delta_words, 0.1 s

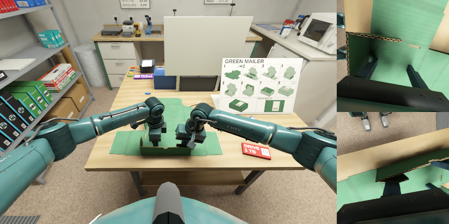R 65 537 353, -24 97 0, -97 -24 1, 0. L -53 546 390, 0 100 0, 0 0 100, 79. Base. Head 0 43. Camera 561, 0 68 73, 100 0 0

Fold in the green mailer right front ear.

R left 8 down 1 near 11 tipaway 0 L down 11 near 1 tipaway 0 open 1 B500500500
